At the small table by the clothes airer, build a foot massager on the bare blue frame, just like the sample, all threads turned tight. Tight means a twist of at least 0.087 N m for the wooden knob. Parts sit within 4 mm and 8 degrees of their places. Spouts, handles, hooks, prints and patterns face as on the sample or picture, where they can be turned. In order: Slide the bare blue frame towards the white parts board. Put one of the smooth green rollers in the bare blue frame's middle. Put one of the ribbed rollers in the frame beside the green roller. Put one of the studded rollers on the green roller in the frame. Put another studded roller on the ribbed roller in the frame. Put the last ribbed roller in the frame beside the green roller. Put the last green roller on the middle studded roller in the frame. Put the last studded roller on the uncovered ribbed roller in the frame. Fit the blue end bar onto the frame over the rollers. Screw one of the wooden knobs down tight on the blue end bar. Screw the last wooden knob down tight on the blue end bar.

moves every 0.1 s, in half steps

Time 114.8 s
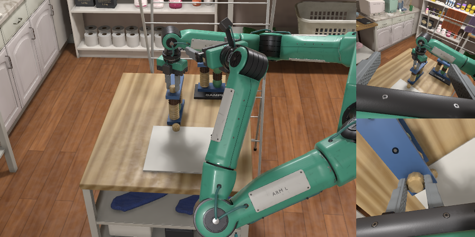C535 R489745645500600500582500443028e581703647 L516649549460520590591497541110e516710446

R504500500500592500500
R503500501500592500500
R504502500500586500500
R504502500500556500500
R503502498500522500500
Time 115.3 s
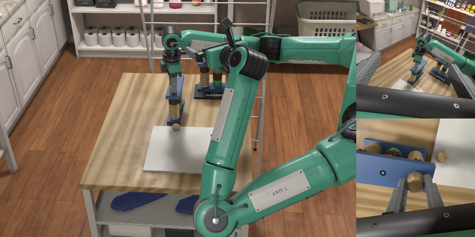C535 R489745645499600500520501402028e581705646 L516649549460520590591497541110e516710446

hold
hold
R503498501500500500511
hold
hold
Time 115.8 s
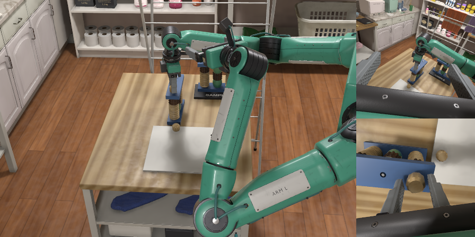C535 R489745645500600500517500401039e581705646 L516649549460520590591497541110e516710446

hold
R503496498500494500500
R503498498500456500500
R502500499500414500500
R503500501500396500500
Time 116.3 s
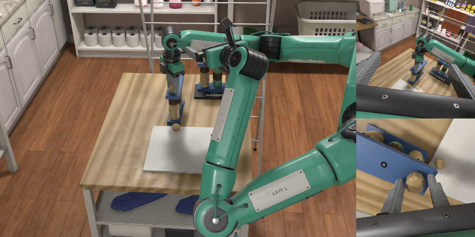C535 R489745645500600500548500413039e581704646 L516649549460520590591497541110e516710446

R503498501500394500500
R502498499500392500500
R503498498500392500500
R503498498500390500500
R502496499498390501500
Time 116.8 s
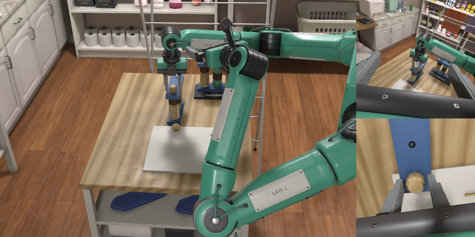C535 R489745645500600500600500506039e582700648 L516649549460520590591497541110e516710446

R503496501498392501500
R503498501501392502500
R504498500501392502500
R504498500500392500500
R502496499500392500500
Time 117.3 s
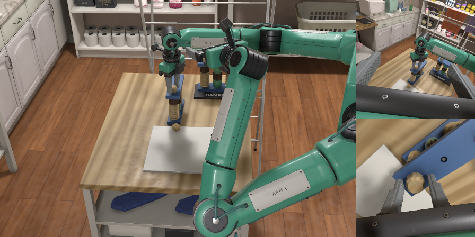C535 R489745645500600500547500588039e582697650 L516649549460520590591497541110e516710446

R502496499500390500500e493496493
R502498499500392500500
R503500498500392500500
R503496498500390500500
R503496501500390500500
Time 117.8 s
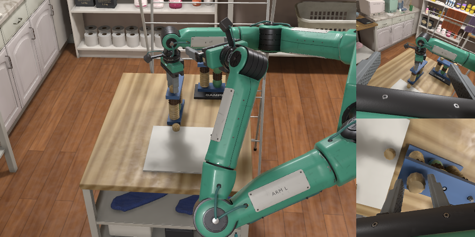C535 R489745645501600500457500590039e582695650 L516649549460520590591497541110e516710446

R503498501498392501500
R503498501498392501500
R502498499500392500500
R502496499500392500500
R503498498500392500500
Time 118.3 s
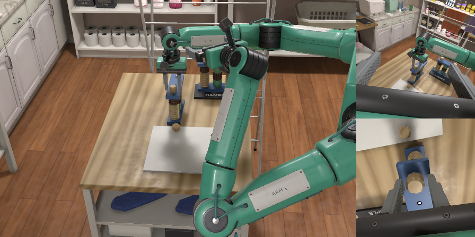C535 R488745645501600500400501500039e582693651 L516649549460520590591497541110e516710446

R504498500500392500500
R503498501500390500500
R503496501500390500500
R502496499498392501500
R503498498500398500500
